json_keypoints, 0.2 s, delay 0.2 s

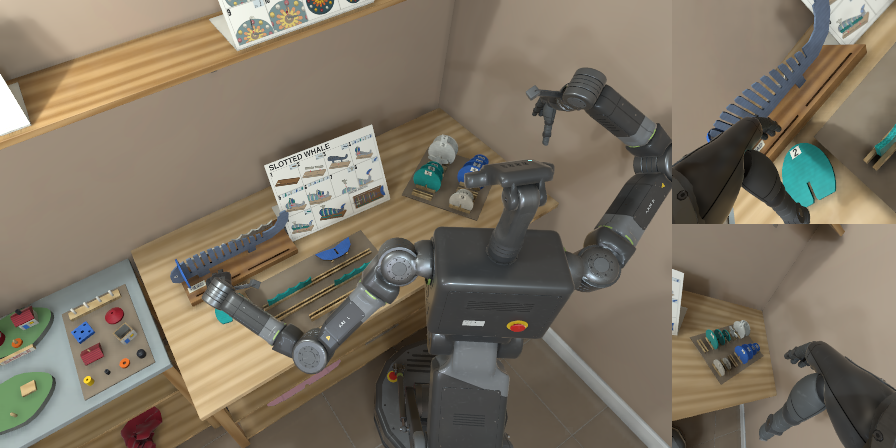R 406 -156 517, 0 0 -100, 100 0 0, 96, tips 15 -12 123, 21 106 124, 4 106 125, -13 107 122, -28 104 102. L 89 739 74, -1 7 -100, -93 -36 -1, 96, tips 15 19 119, 21 -112 120, 4 -113 121, -12 -114 118, -29 -111 98. Base. Camera -607 285 1360, 61 8 -79, 8 -100 -4
{"right": {"points": [405.7, -155.5, 637.2, 348.0, -155.5, 517.1, 464.0, -155.8, 517.3], "thumb": [15.0, -12.0, 123.1], "index": [21.1, 105.6, 124.2], "middle": [4.0, 106.3, 125.3], "ring": [-12.5, 106.7, 121.6], "little": [-28.1, 104.4, 102.2]}, "left": {"points": [90.0, 730.8, 193.2, 34.5, 718.2, 72.7, 142.6, 760.4, 74.4], "thumb": [14.8, 18.8, 118.9], "index": [20.8, -112.4, 120.0], "middle": [4.3, -113.4, 121.3], "ring": [-12.4, -113.9, 117.5], "little": [-28.6, -111.0, 97.6]}, "base": [0.0, 0.0, 0.000]}

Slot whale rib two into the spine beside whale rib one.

{"right": {"points": [406.0, -155.5, 637.1, 348.0, -155.5, 517.1, 464.0, -155.7, 517.2]}, "left": {"points": [89.8, 732.2, 153.8, 34.4, 719.9, 33.2, 142.4, 762.2, 35.1], "thumb": [14.9, 19.0, 118.9], "index": [20.7, -112.6, 119.9], "middle": [4.3, -113.6, 121.3], "ring": [-12.4, -113.7, 117.6], "little": [-28.5, -111.1, 98.0]}, "base": [0.1, -0.2, -0.001]}
